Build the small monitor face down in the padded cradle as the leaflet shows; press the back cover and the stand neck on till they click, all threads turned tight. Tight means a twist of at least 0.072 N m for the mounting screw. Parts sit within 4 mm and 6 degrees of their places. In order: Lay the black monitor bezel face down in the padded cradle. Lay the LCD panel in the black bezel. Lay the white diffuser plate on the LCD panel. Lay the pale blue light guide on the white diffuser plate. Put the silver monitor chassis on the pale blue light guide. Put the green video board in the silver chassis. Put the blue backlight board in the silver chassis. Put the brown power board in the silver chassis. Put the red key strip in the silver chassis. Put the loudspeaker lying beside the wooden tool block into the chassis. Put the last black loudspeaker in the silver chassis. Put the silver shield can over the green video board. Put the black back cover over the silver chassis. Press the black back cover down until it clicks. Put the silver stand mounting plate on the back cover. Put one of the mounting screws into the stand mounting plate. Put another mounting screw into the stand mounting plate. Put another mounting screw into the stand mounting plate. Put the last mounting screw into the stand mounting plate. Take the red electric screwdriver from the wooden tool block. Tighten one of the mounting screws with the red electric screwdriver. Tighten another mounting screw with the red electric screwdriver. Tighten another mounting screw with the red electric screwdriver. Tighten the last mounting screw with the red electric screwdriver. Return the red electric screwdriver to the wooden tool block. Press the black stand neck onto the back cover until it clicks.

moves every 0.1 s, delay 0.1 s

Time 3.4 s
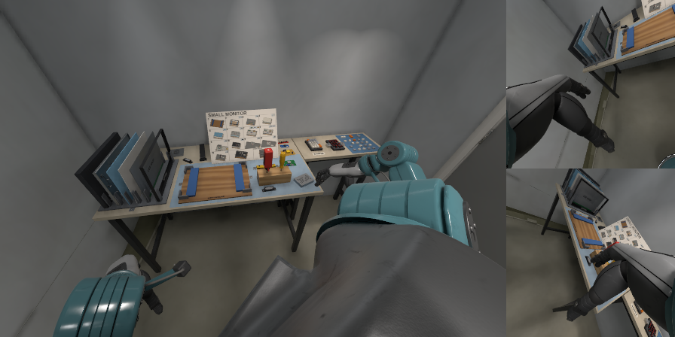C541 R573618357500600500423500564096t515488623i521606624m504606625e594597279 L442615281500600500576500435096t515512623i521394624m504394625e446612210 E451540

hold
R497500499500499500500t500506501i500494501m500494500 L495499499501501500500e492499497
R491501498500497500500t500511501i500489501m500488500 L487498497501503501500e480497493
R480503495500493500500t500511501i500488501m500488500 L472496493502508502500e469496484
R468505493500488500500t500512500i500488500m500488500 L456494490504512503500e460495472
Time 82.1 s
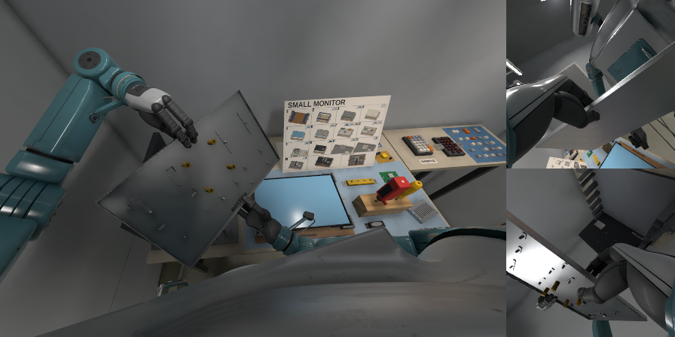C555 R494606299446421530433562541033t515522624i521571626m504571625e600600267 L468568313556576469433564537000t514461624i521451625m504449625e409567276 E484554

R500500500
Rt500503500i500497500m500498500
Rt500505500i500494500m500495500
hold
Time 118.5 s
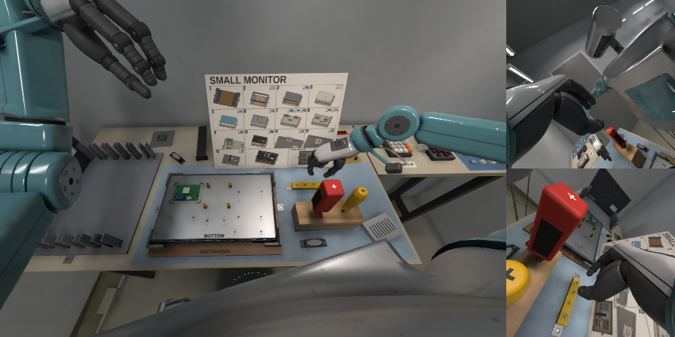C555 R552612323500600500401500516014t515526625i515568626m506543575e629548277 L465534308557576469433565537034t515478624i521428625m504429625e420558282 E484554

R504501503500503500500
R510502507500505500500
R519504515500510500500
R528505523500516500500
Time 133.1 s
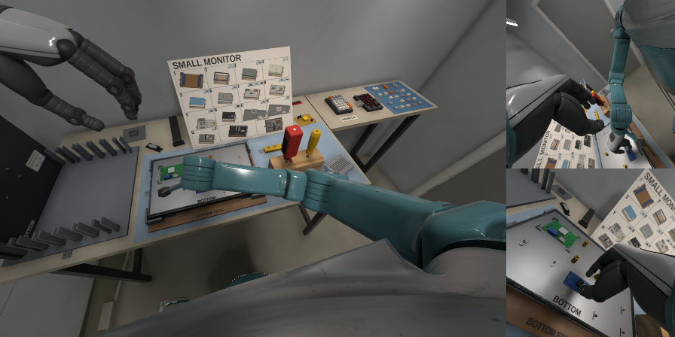C555 R462626324494600499477499597012t515527624i516565625m506544567e543591297 L453542297519598506408519465036t515478624i521428625m504428625e381545253 E484554

R558484487515477510500m500499504e591500504 L491519491493474513500
R566487484518474511500m500499504e607490493 L494513494495482508500
R569488482519472511500m500499504e615485471 L495507496497491504500
R570488482519471512500e615476450 L498503498499497502500
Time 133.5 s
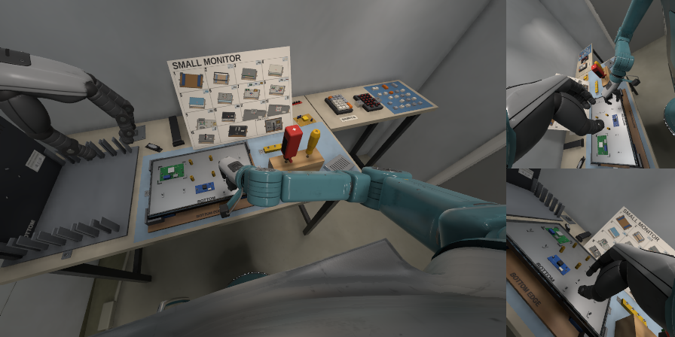C555 R486618319477596517448473581013t515527625i516567626m506543572e576591298 L448549293501600501424501435036t515478624i521428625m504428625e377540247 E484554

R566488484518473512500m500501502e602459445
R559488486517476510500e580446452
R543492489513481507500e550453466
R528497492508487504500e527470478 L499500500
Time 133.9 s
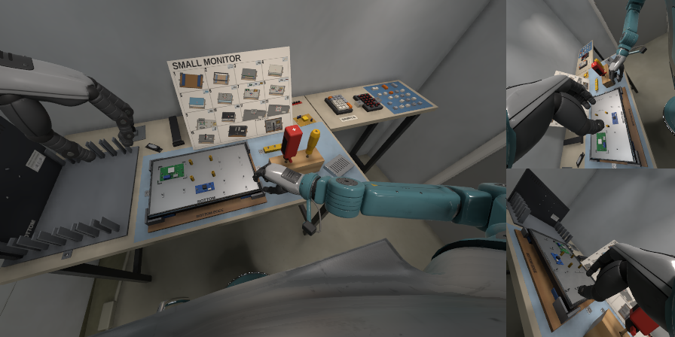C555 R511613314455585528431447549013t515527625i516567626m506544574e618576279 L448550293500600500424500434036t515478624i521428625m504428625e376539247 E484554

R514500496503493502500
hold
hold
R500500500
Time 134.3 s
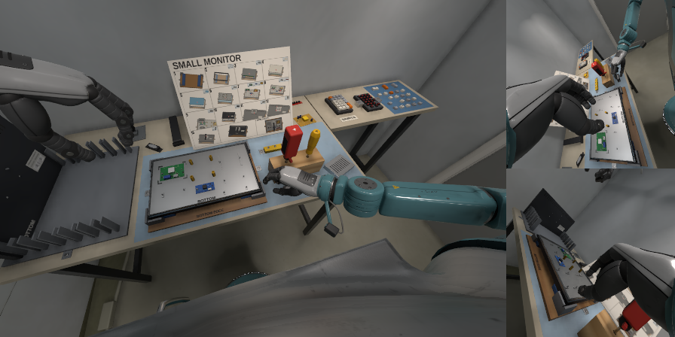C555 R516612312450582527428443540013t515527625i516567626m506544574e625568273 L448550293500600500424500435036t515478624i521428625m504428625e377539247 E484554

hold
B502495498
B504486494
B506475488
B508464483
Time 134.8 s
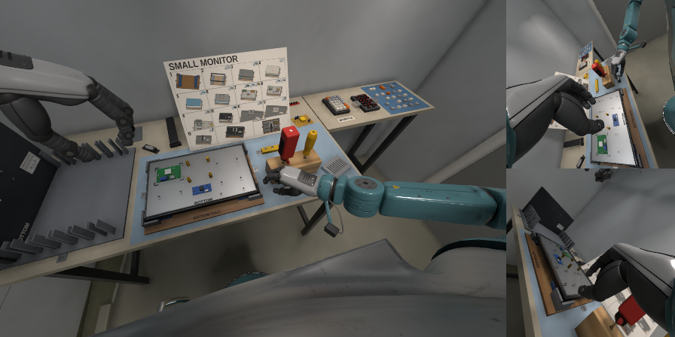C555 R516612312450582528428443540013t515527625i516567626m506544574e624568273 L448550293500600500424500435036t515478624i521428625m504428625e376539246 E484555

B509455479
B511448476
B512442474
B513438472
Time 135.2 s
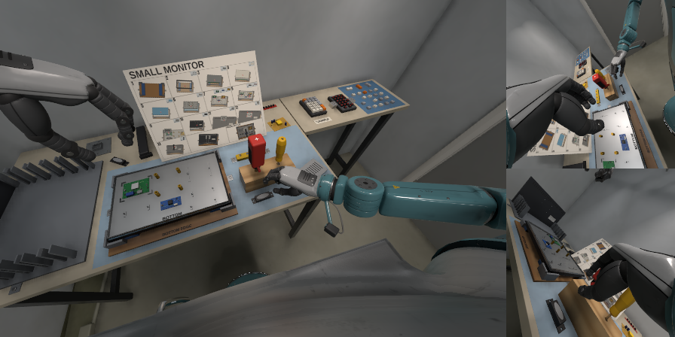C555 R516612312450582528428443540013t515527625i516567626m506544574e622568273 L448550293500600500424500435036t515478624i521428625m504428625e374539244 E484554

B514436470
B514436470
B513437471
B512440472
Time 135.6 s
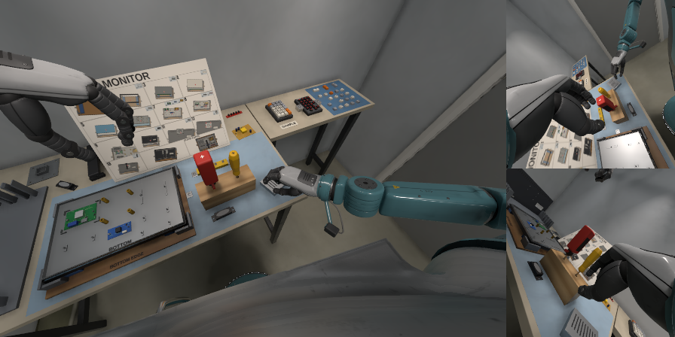C555 R516612312450582527428443540013t515527625i516567626m506544574e621568272 L448550293500600500424500435036t515478624i521428625m504428625e373539243 E484554

B511445474
B510453478
B509461482
B507470486
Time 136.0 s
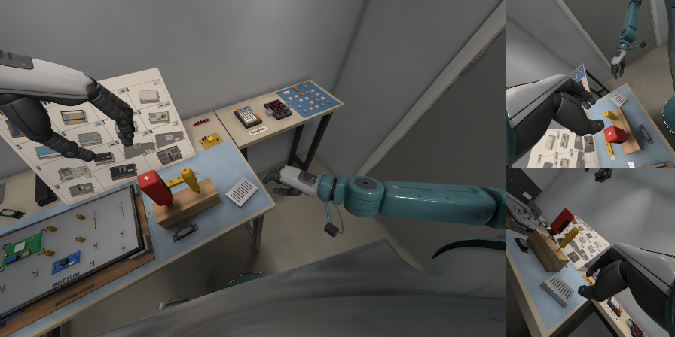C555 R515612312450582527428443540013t515527625i516567626m506544574e622568272 L448549293500600500424500435036t515478624i521428625m504428625e374539244 E484554

B504481491
B502491496
B503495497
B506489494
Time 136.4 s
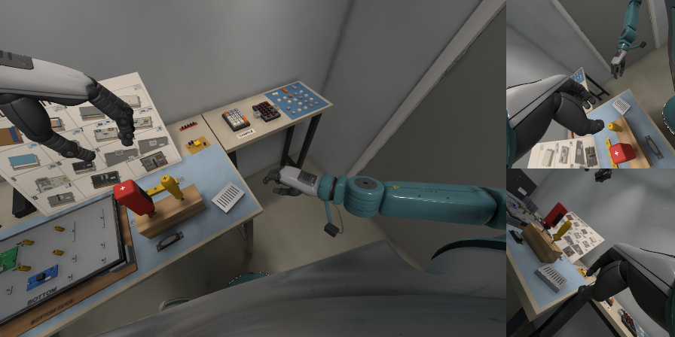C555 R516612312450582527428443540013t515527625i516567626m506544574e625568273 L448549293500600500424500435036t515478624i521428625m504428625e376539247 E484554

B511479489
B517468484
B521459479
B524453476
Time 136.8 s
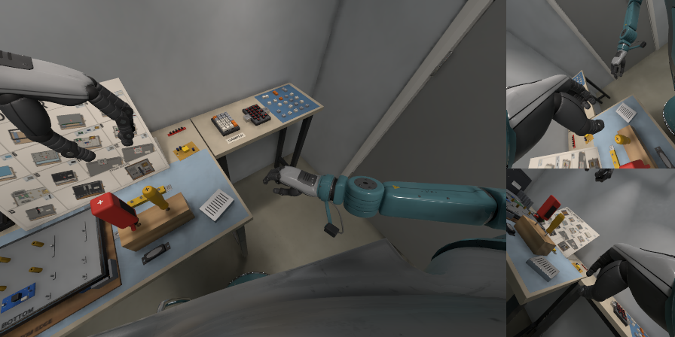C555 R516612312450582528428443540013t515527625i516567626m506544574e623568272 L448550293500600500424500435036t515478624i521428625m504428625e375539244 E484555

B527448473
B529443471
B530441470
B530441470
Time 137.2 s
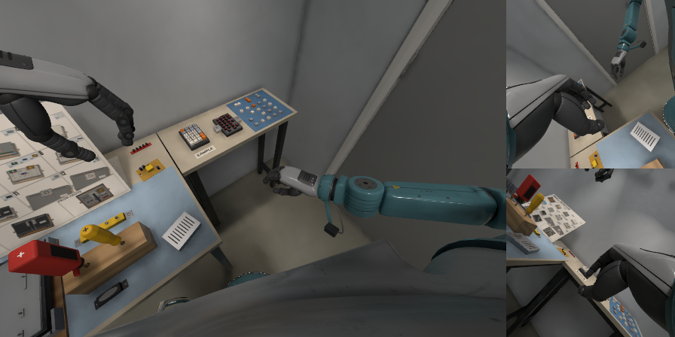C555 R516612312450582527428443540013t515527625i516567626m506544574e622568272 L448550293500600500424500435036t515478624i521428625m504428625e374539242 E484554

B529443470
B527446472
B525450474
B522456477
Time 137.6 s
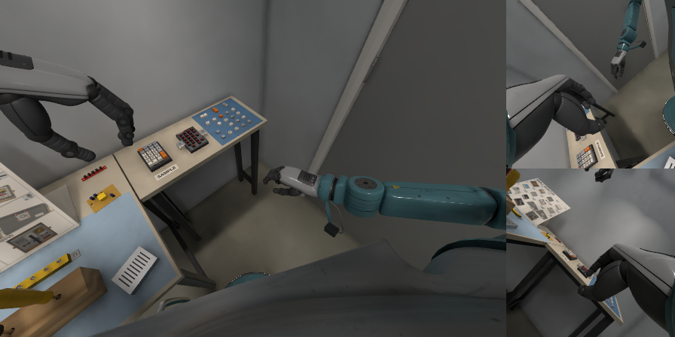C555 R516612312450582527428443540013t515527625i516567626m506544574e622568272 L448550293500600500424500435036t515478624i521428625m504428625e374539243 E484554

B518464481
B514473486
B510483491
B505492496
